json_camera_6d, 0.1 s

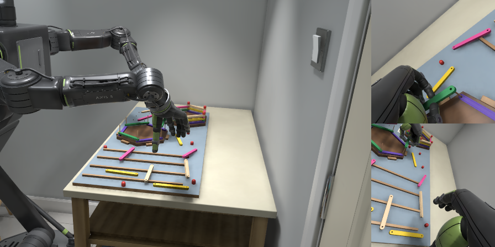R -57 48 988, -3 92 40, 44 -35 83, 96, tips 15 -12 123, 21 106 124, 4 106 125, -13 107 122, -28 104 102. L -91 4 1411, -6 94 33, -99 -9 8, 2, tips 18 -34 106, 19 -57 108, 7 -44 67, -10 -42 60, -22 -40 54. Base. Camera 557, 5 -94 -34
{"right": {"position": [-0.057, 0.048, 0.988], "rotation": [-0.898, -0.195, 0.394, 0.439, -0.346, 0.829], "gripper": 0.096, "thumb": [0.015, -0.012, 0.123], "index": [0.021, 0.106, 0.124], "middle": [0.004, 0.106, 0.125], "ring": [-0.013, 0.107, 0.122], "little": [-0.028, 0.104, 0.102]}, "left": {"position": [-0.091, 0.004, 1.411], "rotation": [-0.105, 0.323, -0.941, -0.993, -0.088, 0.081], "gripper": 0.002, "thumb": [0.018, -0.034, 0.106], "index": [0.019, -0.057, 0.108], "middle": [0.007, -0.044, 0.067], "ring": [-0.010, -0.042, 0.060], "little": [-0.022, -0.040, 0.054]}, "base": [0.000, 0.000, 0.000]}

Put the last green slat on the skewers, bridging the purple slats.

{"right": {"position": [-0.057, 0.048, 0.988], "rotation": [-0.898, -0.195, 0.394, 0.439, -0.346, 0.829], "gripper": 0.096, "thumb": [0.015, -0.012, 0.123], "index": [0.021, 0.106, 0.124], "middle": [0.004, 0.106, 0.125], "ring": [-0.013, 0.107, 0.122], "little": [-0.028, 0.104, 0.102]}, "left": {"position": [-0.091, 0.007, 1.411], "rotation": [-0.102, 0.322, -0.941, -0.993, -0.090, 0.076], "gripper": 0.000, "thumb": [0.018, -0.036, 0.106], "index": [0.019, -0.054, 0.106], "middle": [0.007, -0.044, 0.067], "ring": [-0.010, -0.042, 0.059], "little": [-0.022, -0.040, 0.055]}, "base": [0.000, 0.000, 0.000]}
